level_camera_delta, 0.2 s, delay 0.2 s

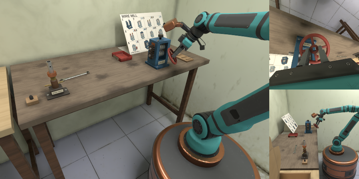R 251 336 898, -49 85 21, -32 6 -95, 29. Base. Camera 1257, 2 55 83, 100 -4 0

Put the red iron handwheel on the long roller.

R544505552505470519471 B500500500
